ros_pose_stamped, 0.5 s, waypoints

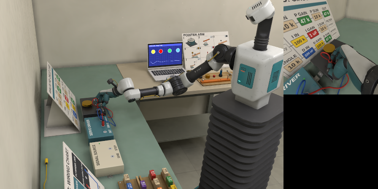R 538 -633 71, 61 -4 -79, -6 -100 -1, 3, tips 18 33 107, 19 57 108, 7 45 63, -10 43 56, -22 42 51. Base. Camera 1383 713 977, -59 -67 -46, -76 65 4
pose: {position: {x: 0.5384, y: -0.6327, z: 0.0709}, orientation: {x: 0.946, y: -0.032, z: 0.324, w: 0.008}}
gripper: {position: 0.0030}
thumb: {thumb_x: 0.0178, thumb_y: 0.0333, thumb_z: 0.1066}
index: {index_x: 0.0191, index_y: 0.0574, index_z: 0.1081}
middle: {middle_x: 0.0067, middle_y: 0.0451, middle_z: 0.0626}
ring: {ring_x: -0.0099, ring_y: 0.0432, ring_z: 0.0556}
little: {little_x: -0.0219, little_y: 0.0416, little_z: 0.0509}
base: {forward: 0.0000, left: 0.0000, turn_left: 0.000}

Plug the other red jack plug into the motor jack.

pose: {position: {x: 0.5383, y: -0.6321, z: 0.0685}, orientation: {x: 0.946, y: -0.031, z: 0.324, w: 0.008}}
gripper: {position: 0.0004}
thumb: {thumb_x: 0.0189, thumb_y: 0.0415, thumb_z: 0.1022}
index: {index_x: 0.0205, index_y: 0.0478, index_z: 0.1027}
middle: {middle_x: 0.0067, middle_y: 0.0451, middle_z: 0.0625}
ring: {ring_x: -0.0100, ring_y: 0.0435, ring_z: 0.0554}
little: {little_x: -0.0212, little_y: 0.0407, little_z: 0.0516}
